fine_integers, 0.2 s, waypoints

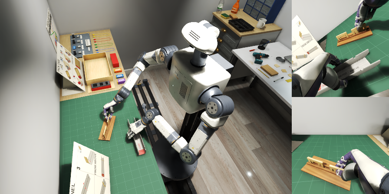R 502 -266 53, 28 46 -84, 85 -52 0, 1, tips 15 37 124, 24 53 126, 7 54 125, -10 41 57, -22 41 52. L 372 -78 41, 1 -5 -100, -99 10 -2, 48, tips 15 -14 125, 21 -76 126, 4 -77 126, -12 -98 122, -28 -105 102. Base. Camera 632 545 1169, -31 -59 -75, -89 45 3
50249,-26638,5255,-24165,-13576,-7157,102,1527,3748,12428,2429,5311,12593,703,5389,12472,-971,4115,5730,-2153,4063,5174,37183,-7796,4056,20838,-23130,719,4770,1469,-1406,12472,2058,-7628,12574,381,-7723,12584,-1197,-9800,12157,-2797,-10524,10165,0,0,0

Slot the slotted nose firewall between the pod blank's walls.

50201,-26442,7193,-24160,-13590,-7158,0,1718,5516,11724,2159,4372,12214,615,4747,12146,-980,4127,5716,-2145,4145,5088,37190,-7796,3691,20839,-23131,718,3146,1568,-2710,12319,2058,-6922,12468,388,-7481,12526,-1200,-9779,12160,-2799,-10523,10202,-3,-25,2
